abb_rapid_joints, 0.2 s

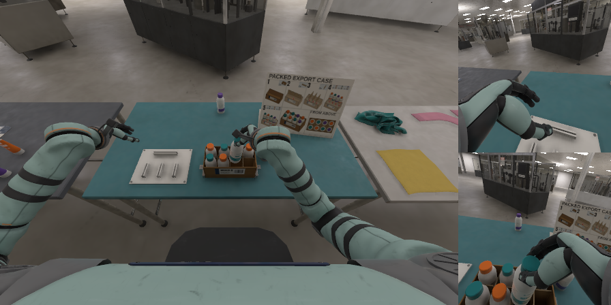R joints 25 13 -31 126 41 -113 114, 432 -32 235, 21 54 -82, 94 -35 1, 24, tips 14 19 104, 20 55 106, 5 57 105. L joints 4 58 0 126 60 -84 111, 448 350 242, 39 -43 -82, -74 -67 0, 44, tips 13 -11 105, 20 -67 105, 5 -68 105. Torso joints 406. Base. Head 0 53. Camera 71 2 650, 59 0 -81, 0 -100 0
T_ROB_R: MoveAbsJ [25.0,13.0,-30.5,125.8,41.2,-113.2,114.4], vmax, fine, tool0;
T_ROB_R: g_MoveTo 24.4;
T_ROB_R: Set_thumb [14.2,19.3,104.5];
T_ROB_R: Set_index [20.4,55.3,105.6];
T_ROB_R: Set_middle [5.2,57.4,105.5];
T_ROB_L: MoveAbsJ [4.0,57.6,-0.1,125.9,59.5,-84.2,111.1], vmax, fine, tool0;
T_ROB_L: g_MoveTo 43.8;
T_ROB_L: Set_thumb [12.5,-10.9,104.7];
T_ROB_L: Set_index [19.8,-67.0,105.5];
T_ROB_L: Set_middle [5.1,-67.6,105.0];
Set_torso [406.2];
Set_base [0.0,0.0,0.0];
Set_head [0.1,53.0];

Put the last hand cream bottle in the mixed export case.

T_ROB_R: MoveAbsJ [23.7,12.7,-30.6,125.4,39.5,-111.1,112.7], vmax, fine, tool0;
T_ROB_R: g_MoveTo 9.9;
T_ROB_R: Set_thumb [15.1,34.0,100.9];
T_ROB_R: Set_index [19.2,47.6,103.5];
T_ROB_R: Set_middle [5.0,51.0,103.2];
T_ROB_L: MoveAbsJ [3.9,57.5,0.0,125.7,59.4,-83.9,110.9], vmax, fine, tool0;
T_ROB_L: g_MoveTo 44.1;
T_ROB_L: Set_thumb [12.6,-10.6,104.8];
T_ROB_L: Set_index [19.7,-67.2,105.5];
T_ROB_L: Set_middle [5.0,-67.6,105.0];
Set_base [-0.2,0.1,0.0];
